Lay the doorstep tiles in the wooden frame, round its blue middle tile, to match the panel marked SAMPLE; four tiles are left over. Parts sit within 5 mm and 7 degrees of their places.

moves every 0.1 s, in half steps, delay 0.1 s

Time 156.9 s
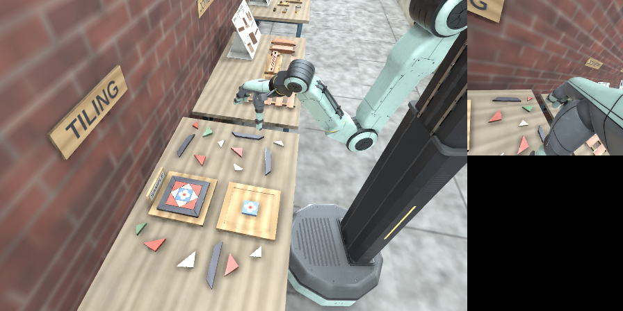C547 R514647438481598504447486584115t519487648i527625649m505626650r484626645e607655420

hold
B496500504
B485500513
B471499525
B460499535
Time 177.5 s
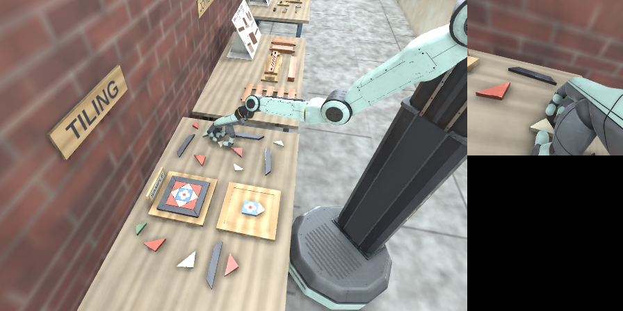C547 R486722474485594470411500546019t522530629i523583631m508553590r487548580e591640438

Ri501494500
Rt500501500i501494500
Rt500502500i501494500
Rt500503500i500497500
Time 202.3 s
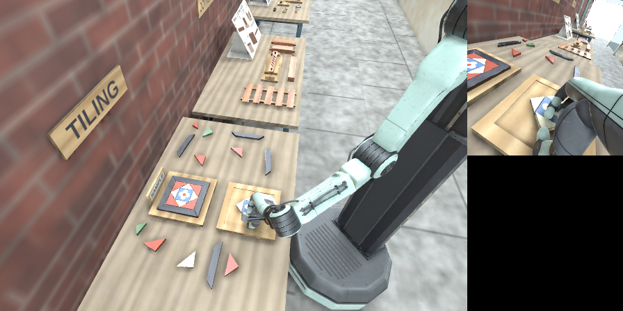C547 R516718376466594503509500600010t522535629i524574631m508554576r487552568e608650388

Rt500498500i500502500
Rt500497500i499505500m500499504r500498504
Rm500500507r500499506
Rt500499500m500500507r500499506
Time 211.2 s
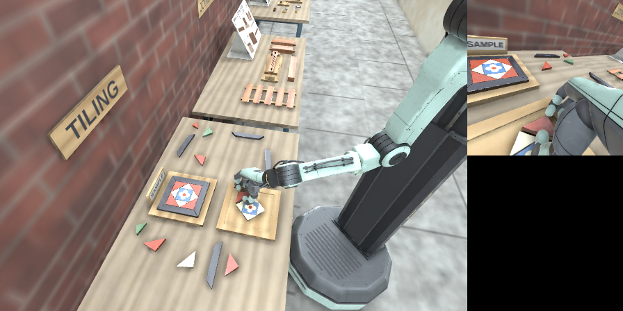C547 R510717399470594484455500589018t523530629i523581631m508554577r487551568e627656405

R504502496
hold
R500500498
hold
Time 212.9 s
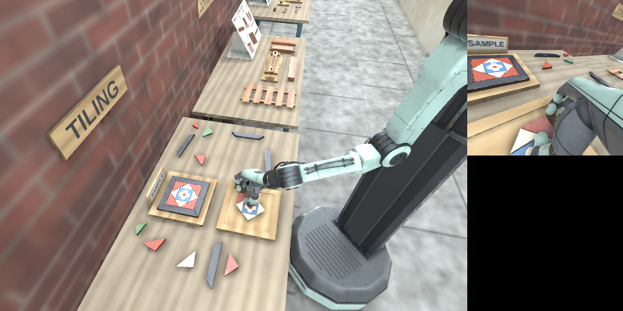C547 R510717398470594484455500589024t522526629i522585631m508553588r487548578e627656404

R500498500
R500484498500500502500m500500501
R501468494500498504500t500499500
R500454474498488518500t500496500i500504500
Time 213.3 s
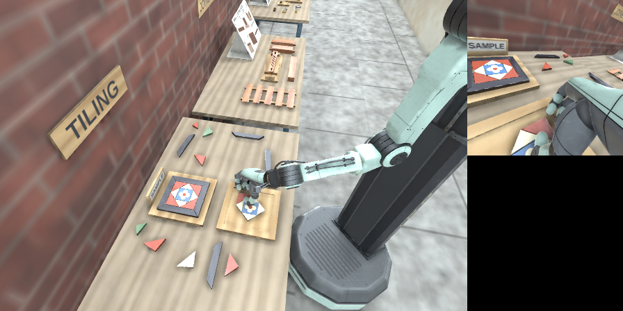C547 R510714397468594484454500589023t522527629i522585631m508553589r487549580e628656405

R498446450497476534500
R498448430496468544500
R495454415498462548500
R491466399498454544500
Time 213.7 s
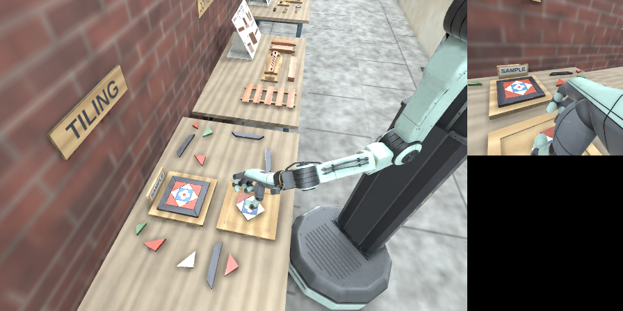C547 R508702383447581474438484577029t522523629i522589631m508553589r487549580e640656408

R487478389501450534500
R485492390505452516500
R484504402508458499500
R483510412513462489500
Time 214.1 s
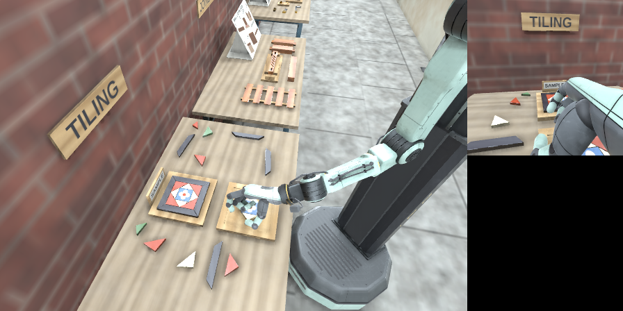C547 R505699359449575458418473550029t522523629i522589631m508553589r487549580e637656407

R485520420516464479500
R484528426517466471500
R484532428517468469500
R486542433519470469500
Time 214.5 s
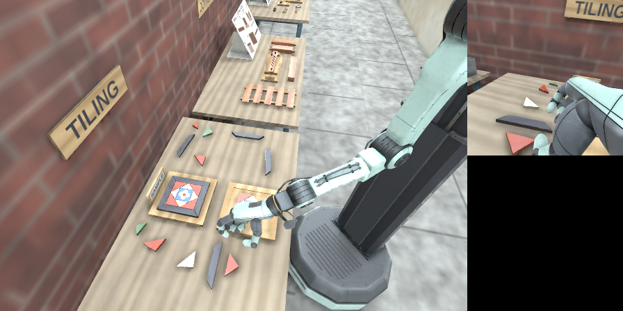C547 R503706342475588459405485525029t522523629i522589631m508553589r487549580e624655400

R487550439519474469500
R489546459512482477500
R494534479505490486500
R501520494503496494500
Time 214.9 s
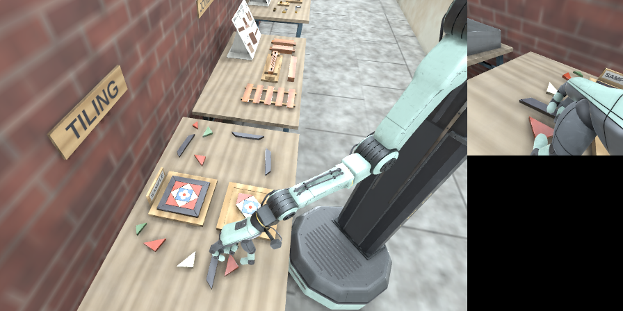C547 R502716333496594466401499511029t522523629i522589631m508553589r487549580e610651393

R500506500
hold
R500500500
hold
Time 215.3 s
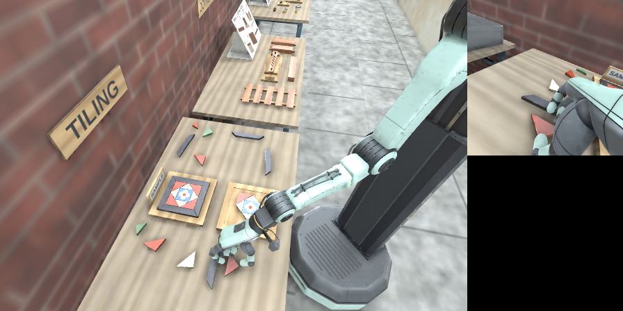C547 R502717333496594466401500510029t522523629i522589631m508553589r487549580e610651393

R500508500
R500516502
R500518502
R498518500
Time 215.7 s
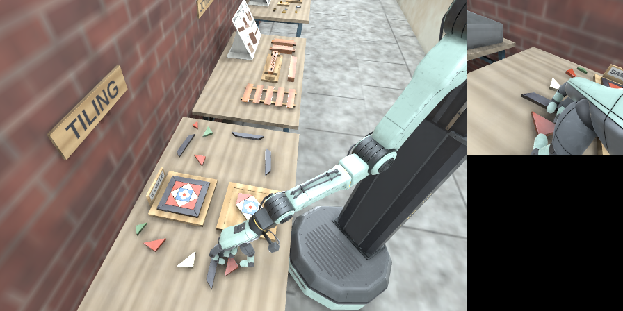C547 R502719333496594466401500510029t522523629i522589631m508553589r487549580e609651393

R498514500
R500510500
hold
hold
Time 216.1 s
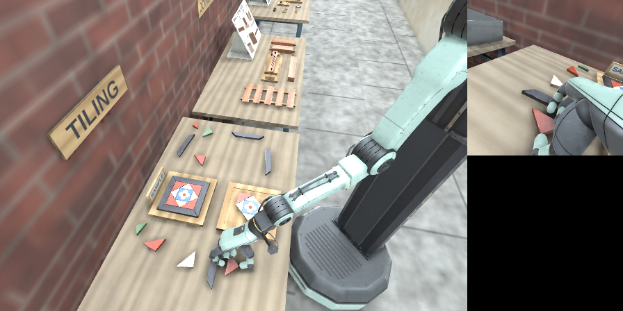C547 R502722333496594466401500510029t522523629i522589631m508553589r487549580e609651392

Rt500501500
Rt500505500i500497500
Ri500496500
Rt500505500
Ri501494500
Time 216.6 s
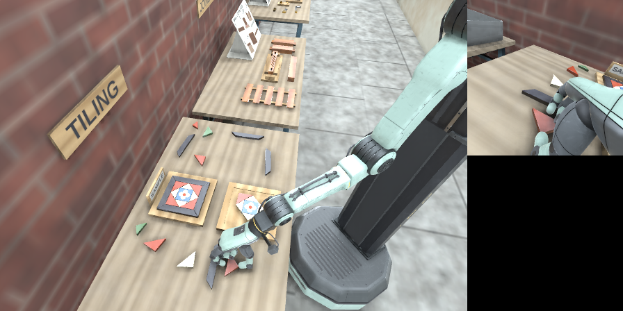C547 R502722333496594466401500510022t523528629i522586631m508553589r487549580e609651392

Rt500502500i501494500
Rt500502500i501494500
Rt500499500i501494500
Rt500500499i500497499
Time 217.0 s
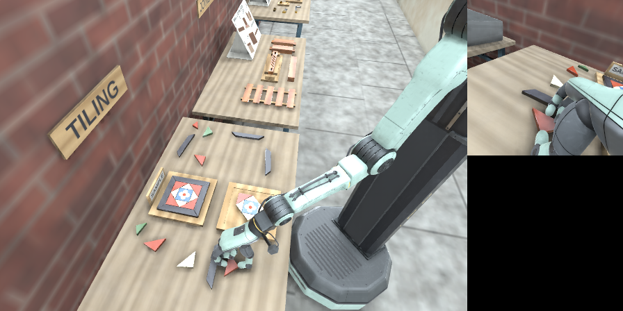C547 R502722333496594466401500510019t522529629i523580631m508553589r487549580e609651392

Rt500502498i500497498m500500497r500500497
Rt500506498i500496498m500499496r500500496
hold
Rm500500496r500501497
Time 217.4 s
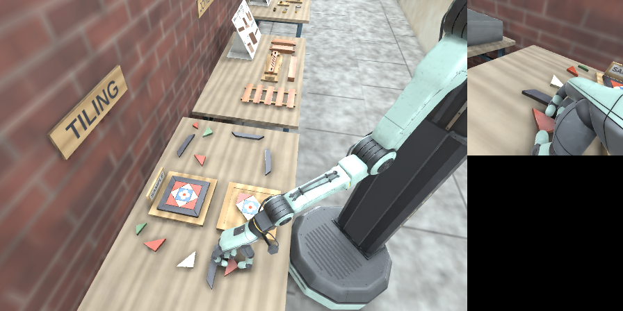C547 R502722333496594466401500510018t523529629i523580631m508552586r487549577e609651392

Rt500505498i501494498r500501497
hold
Rt500507497i501492497m500500497r500501497
R500490500
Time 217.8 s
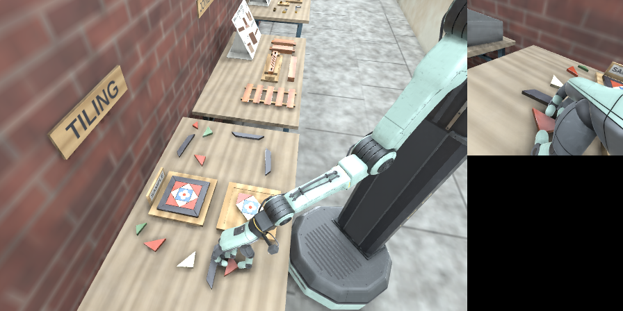C547 R502722333496594466401500510018t523530629i523580631m508553583r487550573e609651392

R500472500t500508497i501491497m500500497r500501497
R500446500m500501497
R502426502t500509497i502490496m500501497r500501498
R505408508500504500500
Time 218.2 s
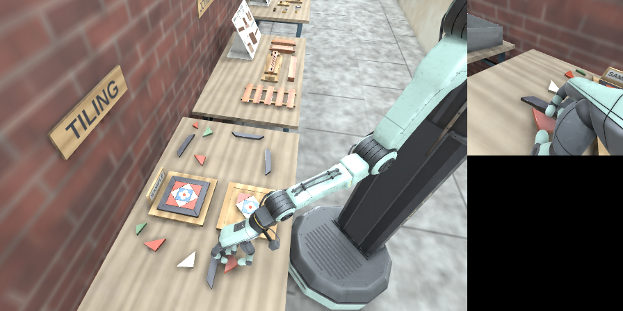C547 R502711333496594466401499511018t523530629i523580631m508553578r487551570e611652393

R509396515500508498500t500509496m500500498r500501498
R518396528500516498500
R528406543500524500500
R545436564500536498500
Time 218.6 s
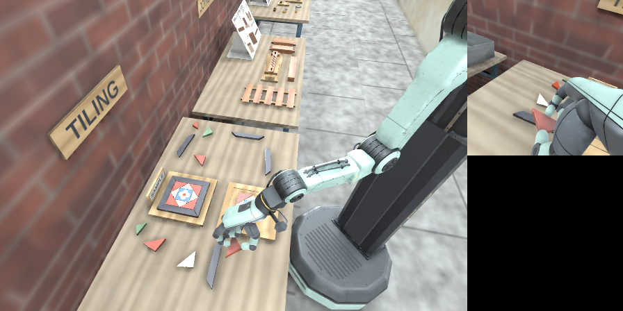C547 R505691338493594466402500520018t523530629i523580631m508553577r487552568e614652395

R557470583500548498500
R562492592502554498500
R564500594502554498500
R557502583502550500500
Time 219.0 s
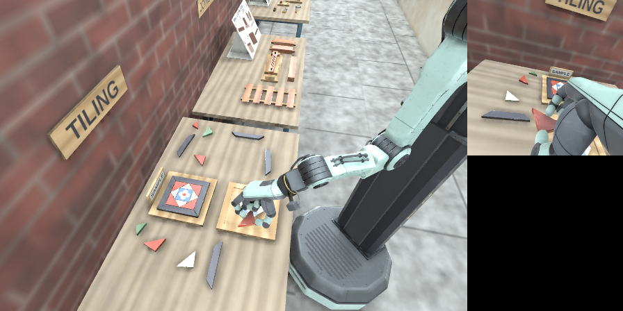C547 R518685359480594471419500558018t523530629i523580631m508553577r487552568e629656402

R546502568502542498500
R534502551500530498500
R521502534500520498500
R510500519502512498500
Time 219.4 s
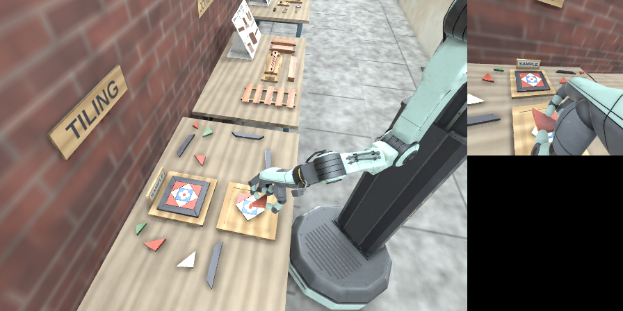C547 R526685371474594477435501576018t523530629i523580631m508553577r487552568e635656406

hold
hold
R500502500
R500506500
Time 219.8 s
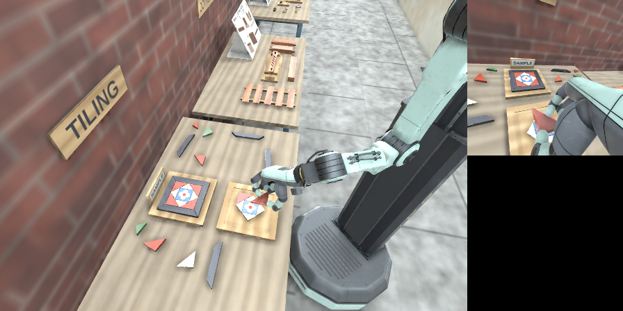C547 R526685372474594478437500577018t523530629i523580631m508553577r487552568e635656406

R500516500e502518500
R500530500e502534500
R500544500e502542502
R500552500e504542502
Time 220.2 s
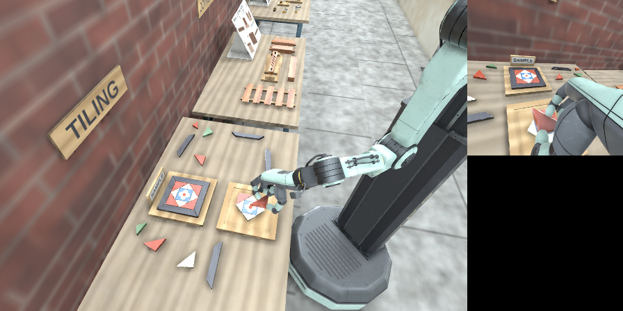C547 R526692372474594478436500577018t523530629i523580631m508553577r487552568e635662406

R500548500e504542502
R500538500e502540500
R500536500e500540500
R500540500e502540500
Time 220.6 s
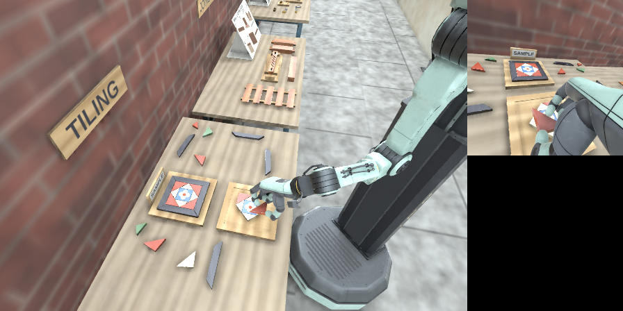C547 R527702372474594478436500577018t523530629i523580631m508553577r487552568e635671406

R500540500e502540500
R500538500e502540500
R500538500e500540500
R500534500e500540500
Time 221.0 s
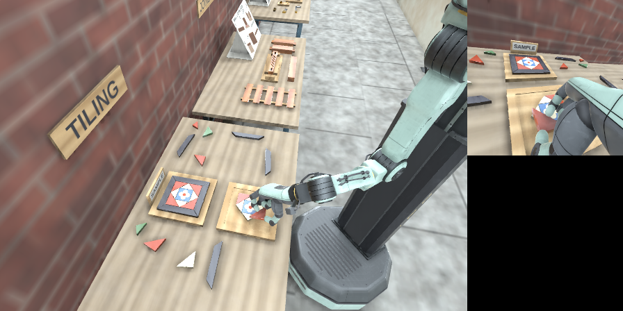C547 R526711372474594478436500577018t523530629i523580631m508553577r487552568e635680406

R500524500e498540498
R500512500
hold
R500500500
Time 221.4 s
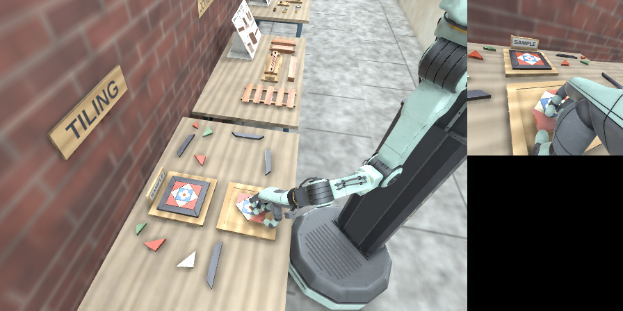C547 R526714372474594478436500577018t523530629i523580631m508553577r487552568e635685406

hold
hold
R500502500
R502506502
R502510502500502500500
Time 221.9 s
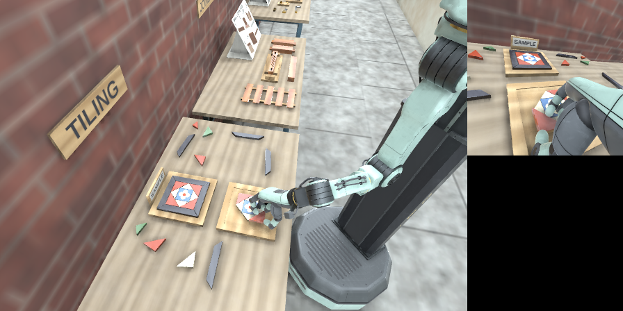C547 R526714372474594478436500577018t523530629i523580631m508553577r487552568e635685406

R500512502
R500512500
R500510502
R500506502
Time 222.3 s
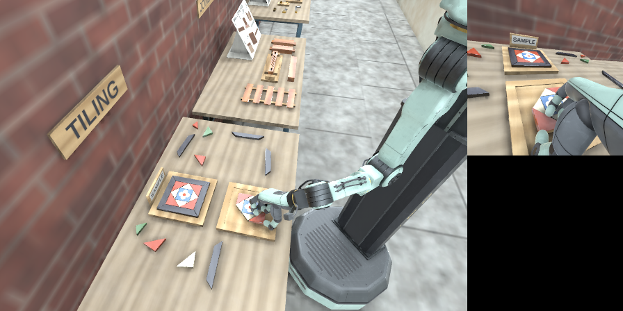C547 R527717372474594478437500578018t523530629i523580631m508553577r487552568e636685406

R498504504
R498504504
R498502504
R498502504
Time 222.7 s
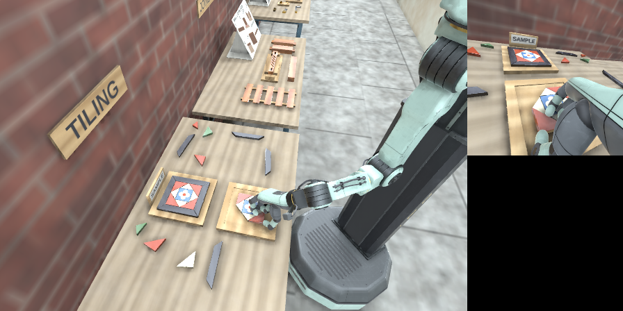C547 R526717373474594478437500578018t523530629i523580631m508553577r487552568e636685406

hold
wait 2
R500504500t500506497i501493497
Rt500502499i500498499
Rt500499500i500501500
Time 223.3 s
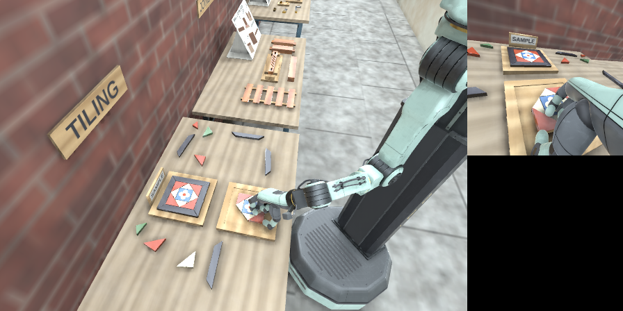C547 R526718373473594479437500578018t523530629i523580631m508553577r487552568e636685406

R500502500
Rt500498500i500502501
hold
Rt500496500i499505501
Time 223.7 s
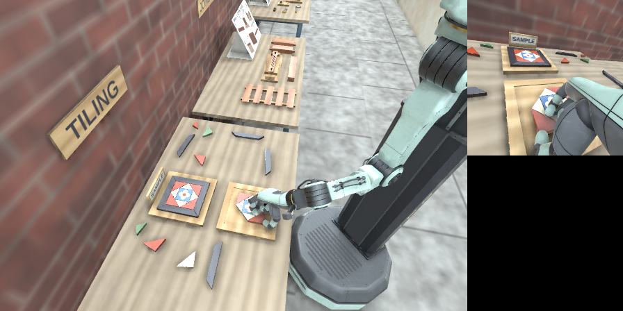C547 R526718373474594479437500578019t523529629i523580630m508553577r487552568e636685406

Rt500497500i499506501
Rt500499500i499507501
Ri499506501
hold
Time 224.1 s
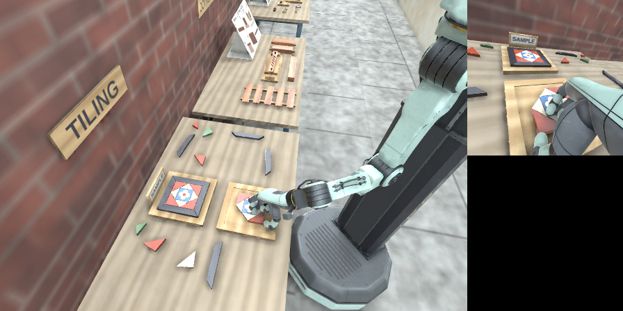C547 R526717373473594479437500578024t523526629i523586630m508553577r487552568e636685406

Ri499504501
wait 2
R498498502
R496484504500498502500i500502502
R487468509500494504500t500497500i500504501m500499504r500499503
R467462529501482508500i500502499m500500507r500499506
